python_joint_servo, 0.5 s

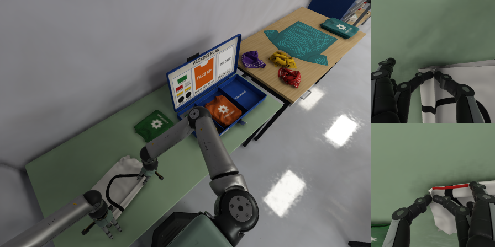R joints 91 31 -121 109 -55 -18 62, 490 -135 31, 18 5 -98, -22 98 1, 0, tips 0 -11 144, 23 78 145, 0 7 144, -23 78 145. L joints 91 24 -123 108 -73 -9 0, 425 191 30, -3 24 -97, 99 12 0, 0, tips 0 11 144, 23 -80 144, 0 -7 145, -23 -86 142. Torso joints 778. Base. Camera 153 -86 1053, 38 -36 -85, -66 -75 3
right.servo_j([1.582, 0.535, -2.117, 1.894, -0.953, -0.322, 1.076])
right.gripper.move(0.000)
right.move_thumb(0.000, -0.011, 0.144)
right.move_index(0.023, 0.078, 0.145)
right.move_middle(0.000, 0.007, 0.144)
right.move_ring(-0.023, 0.078, 0.145)
left.servo_j([1.584, 0.426, -2.141, 1.892, -1.270, -0.165, 0.004])
left.gripper.move(0.000)
left.move_thumb(0.000, 0.011, 0.144)
left.move_index(0.023, -0.080, 0.144)
left.move_middle(0.000, -0.007, 0.145)
left.move_ring(-0.023, -0.086, 0.142)
torso.move(0.778)
base.move(0.000, 0.000, 0.000)

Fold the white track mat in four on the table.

right.servo_j([1.569, 0.528, -2.120, 1.879, -0.943, -0.328, 1.067])
right.move_thumb(0.000, -0.004, 0.141)
right.move_middle(0.000, -0.001, 0.141)
left.servo_j([1.571, 0.421, -2.145, 1.891, -1.264, -0.178, 0.008])
left.move_thumb(0.000, 0.006, 0.142)
left.move_middle(0.000, -0.002, 0.143)
left.move_ring(-0.023, -0.090, 0.139)
